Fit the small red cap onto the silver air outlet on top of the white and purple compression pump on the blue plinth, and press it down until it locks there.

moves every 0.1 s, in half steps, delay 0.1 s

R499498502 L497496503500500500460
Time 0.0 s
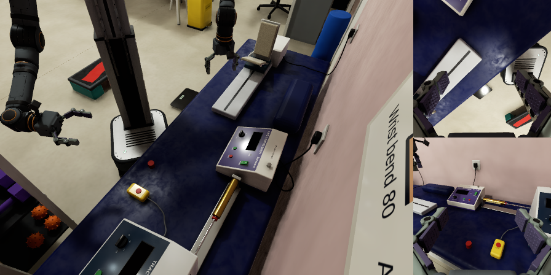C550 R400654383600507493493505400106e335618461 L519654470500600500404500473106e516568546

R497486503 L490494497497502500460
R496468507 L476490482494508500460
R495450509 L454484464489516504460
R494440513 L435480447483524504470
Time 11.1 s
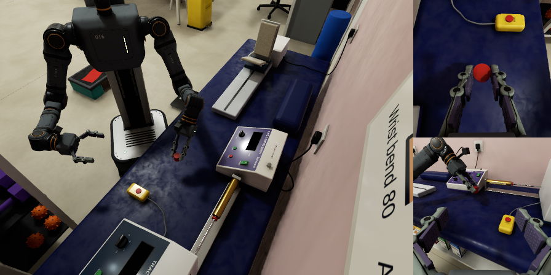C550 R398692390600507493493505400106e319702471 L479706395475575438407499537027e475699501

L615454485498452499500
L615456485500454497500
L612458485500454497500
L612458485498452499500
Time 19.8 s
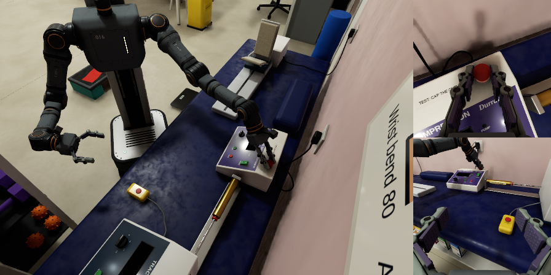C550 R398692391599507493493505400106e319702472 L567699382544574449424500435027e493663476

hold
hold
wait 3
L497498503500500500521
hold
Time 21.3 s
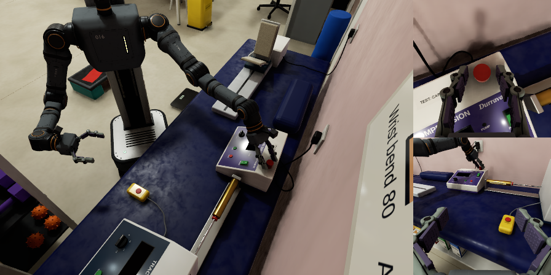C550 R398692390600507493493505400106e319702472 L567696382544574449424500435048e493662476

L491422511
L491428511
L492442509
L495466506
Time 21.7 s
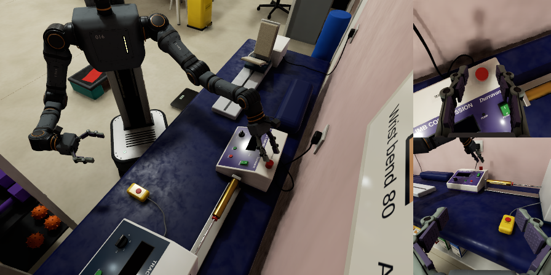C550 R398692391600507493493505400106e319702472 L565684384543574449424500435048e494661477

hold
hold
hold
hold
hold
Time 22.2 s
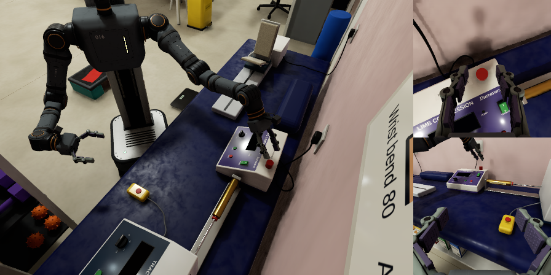C550 R398692390600507493493505400106e319702472 L565682384543574449424500435048e494661477

hold
hold
hold
hold
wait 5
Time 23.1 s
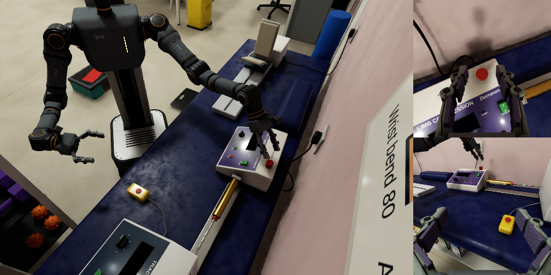C550 R398692391600507493493505400106e319702472 L565682384543574449424500435048e494661477

hold
hold
hold
hold
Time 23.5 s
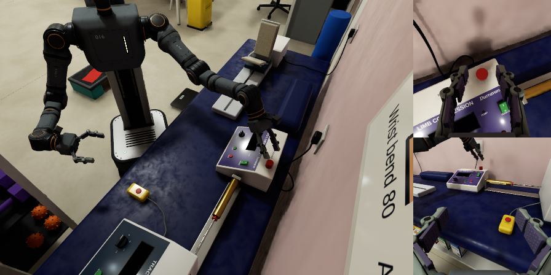C550 R398692390600507493493505400106e319702472 L565682384543574449424500435048e494661477

done
